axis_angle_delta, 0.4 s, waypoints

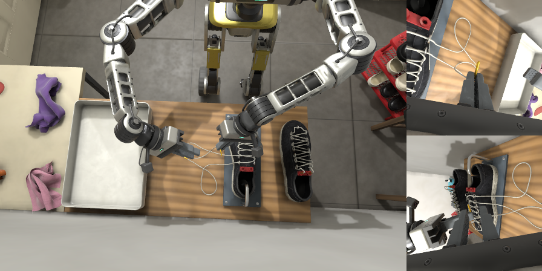R 600 -171 1081, 21 79 -57, 27 -61 -74, 20. L 567 -85 1034, 35 -44 -83, 8 -86 50, 3. Base. Camera 687 -129 1866, -18 -2 -98, -5 100 -1

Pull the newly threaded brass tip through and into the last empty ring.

right position: 1.0 -3.5 1.6; rotation: -0.94 0.00 -0.34 7.5
left position: 0.8 1.0 -1.6; rotation: -0.05 0.26 0.96 35.5; gripper: 0.0
base: 0.0 0.0 0.0
